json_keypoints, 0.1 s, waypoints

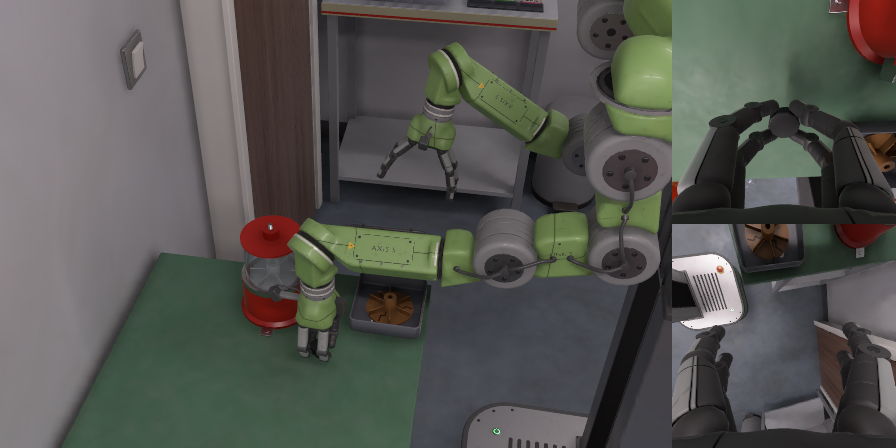R 393 -170 193, 18 14 -97, 98 -14 16, 126, tips 18 -74 147, 18 74 147, -18 74 147, -18 -74 147. L 525 194 60, 0 0 -100, -7 -100 0, 10, tips 19 13 146, 18 -14 146, -18 -14 146, -18 14 146. Base. Camera 289 1171 1212, 15 -75 -65, -98 -19 -1
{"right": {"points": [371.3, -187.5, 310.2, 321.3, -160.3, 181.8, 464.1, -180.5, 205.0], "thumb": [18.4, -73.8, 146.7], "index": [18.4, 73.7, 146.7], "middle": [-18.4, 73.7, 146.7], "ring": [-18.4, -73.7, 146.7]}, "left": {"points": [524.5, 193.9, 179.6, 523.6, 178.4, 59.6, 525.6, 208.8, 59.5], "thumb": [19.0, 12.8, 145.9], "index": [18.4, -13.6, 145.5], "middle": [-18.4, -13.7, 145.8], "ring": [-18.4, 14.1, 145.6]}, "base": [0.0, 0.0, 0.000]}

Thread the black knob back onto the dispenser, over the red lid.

{"right": {"points": [371.0, -188.1, 310.2, 321.2, -160.8, 181.7, 464.0, -181.1, 205.1]}, "left": {"points": [536.7, 177.5, 264.1, 535.6, 167.0, 144.1, 537.5, 187.5, 144.1], "thumb": [18.5, 0.8, 140.9], "index": [18.4, 3.8, 137.9], "middle": [-18.4, 4.4, 137.7], "ring": [-18.4, -3.9, 137.8]}, "base": [-0.1, 0.0, 0.000]}
